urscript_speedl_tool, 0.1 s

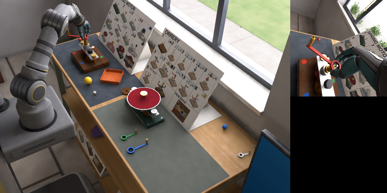R -321 893 1491, 0 100 -1, 35 1 94, 29, tips 13 18 104, 20 58 105, 5 59 105. Base. Camera 1043, 0 66 75, 100 0 0

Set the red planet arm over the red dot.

speedl(in_tool([0.007, 0.005, 0.006, 0.00, 0.00, 0.00]), a=5)
rq_move(212)
set_thumb([0.000, 0.000, 0.000])
set_index([0.000, 0.000, 0.000])
set_middle([0.000, 0.000, 0.000])
set_base([0.000, 0.000, 0.00])
